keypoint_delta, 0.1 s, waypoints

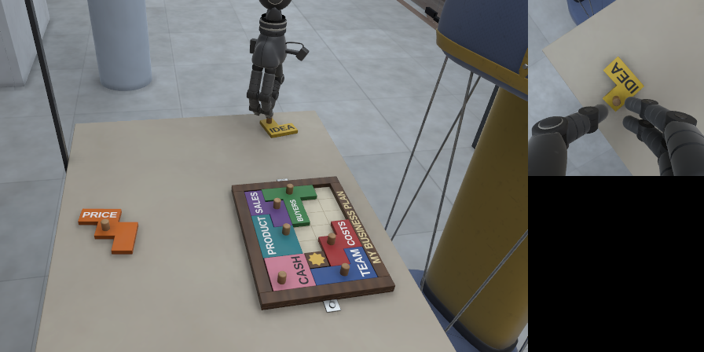R 42 565 1019, 0 100 -5, -38 -5 -92, 22, tips 0 -23 176, 15 22 178, -15 21 178. Camera 620, 4 61 79, 100 -6 0

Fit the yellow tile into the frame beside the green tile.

R501519499494500486504501513t500507500i500491500m500491500
